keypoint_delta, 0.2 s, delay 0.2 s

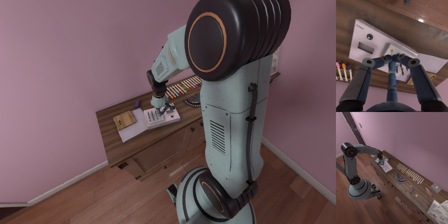R -44 535 419, 0 100 0, -95 0 -31, 0, tips 0 -8 146, 7 4 146, -7 4 146. Base. Head -31 52. Camera 645, 0 78 62, 100 0 0

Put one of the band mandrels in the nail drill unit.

R500510500496501499504501502t500508496i489494494m511493494 B500500500
